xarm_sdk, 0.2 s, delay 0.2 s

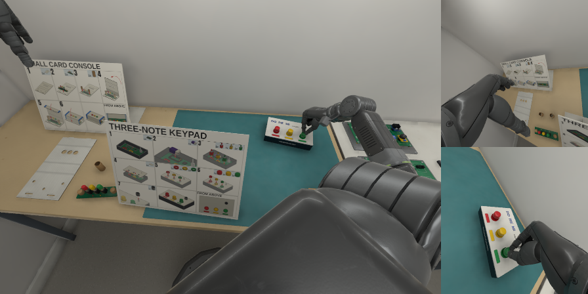R 277 -634 78, 1 -1 -100, 99 -11 1, 0, tips 15 37 125, 17 51 125, 6 43 71, -10 40 64, -22 39 57. L 599 61 468, 1 0 -100, -100 0 -1, 96, tips 15 12 123, 21 -106 124, 4 -106 125, -13 -107 122, -28 -104 102. Base. Head -35 52. Camera 52 -42 645, 50 -35 -79, -57 -82 0
right.set_servo_cartesian([277.3, -633.9, 78.0, 179.5, 0.5, 83.7])
right.set_gripper_position(0)
right.move_thumb(14.7, 36.9, 125.2)
right.move_index(16.7, 50.7, 125.4)
right.move_middle(6.0, 43.3, 71.3)
right.move_ring(-9.7, 40.1, 63.5)
right.move_little(-21.6, 39.1, 57.5)
left.set_servo_cartesian([599.1, 61.0, 467.6, -179.7, 0.1, -90.0])
left.set_gripper_position(850)
left.move_thumb(15.1, 12.0, 123.1)
left.move_index(21.1, -105.7, 124.2)
left.move_middle(4.0, -106.2, 125.3)
left.move_ring(-12.5, -106.9, 121.5)
left.move_little(-28.1, -104.4, 102.2)
base.move(0.0, 0.0, 0.0)
head.move(-35.1, 52.3)

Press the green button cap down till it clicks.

right.set_servo_cartesian([278.7, -636.5, 75.0, 179.4, 0.5, 83.7])
right.set_gripper_position(3)
right.move_thumb(15.9, 47.5, 122.1)
right.move_index(17.6, 44.1, 123.0)
right.move_middle(6.0, 43.2, 71.7)
right.move_ring(-9.8, 40.2, 63.6)
right.move_little(-21.0, 39.1, 58.0)
left.set_servo_cartesian([600.9, 57.7, 467.1, -179.7, 0.1, -90.0])
base.move(-0.1, 0.1, 0.0)
